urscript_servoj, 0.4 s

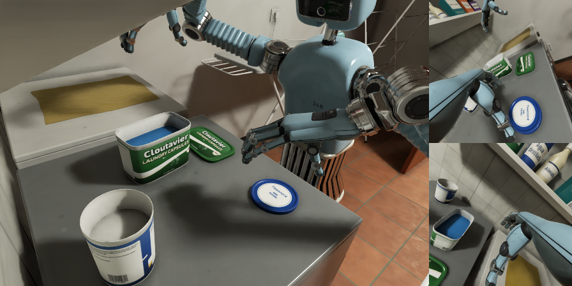R joints 95 84 -28 113 80 -97 49, 552 -230 258, 0 0 -100, 100 0 0, 108, tips 16 9 119, 25 170 118, 7 170 118, -12 171 113, -28 167 91. L joints 44 74 7 116 104 -80 -12, 497 190 110, 1 0 -100, -53 85 0, 108, tips 16 -18 125, 25 -160 125, 7 -161 125, -11 -162 119, -28 -160 99. Torso joints 222. Camera 891 444 434, -53 -65 -54, -79 61 4
servoj([1.6523, 1.4704, -0.4959, 1.9745, 1.4017, -1.6997, 0.8608]) # right
rq_move(0) # right
set_thumb([0.016, 0.009, 0.119]) # right
set_index([0.025, 0.170, 0.118]) # right
set_middle([0.007, 0.170, 0.118]) # right
set_ring([-0.012, 0.171, 0.113]) # right
set_little([-0.028, 0.167, 0.091]) # right
servoj([0.7730, 1.2882, 0.1147, 2.0274, 1.8178, -1.3943, -0.2087]) # left
rq_move(0) # left
set_thumb([0.016, -0.018, 0.125]) # left
set_index([0.025, -0.160, 0.125]) # left
set_middle([0.007, -0.161, 0.125]) # left
set_ring([-0.011, -0.162, 0.119]) # left
set_little([-0.028, -0.160, 0.099]) # left
set_torso([0.222])

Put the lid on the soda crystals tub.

set_ring([-0.011, 0.171, 0.113]) # right
set_little([-0.029, 0.167, 0.090]) # right
servoj([0.7774, 1.1866, 0.0456, 1.9432, 1.8901, -1.4670, -0.4927]) # left
set_thumb([0.016, -0.017, 0.125]) # left
set_middle([0.007, -0.161, 0.124]) # left
set_ring([-0.011, -0.161, 0.119]) # left
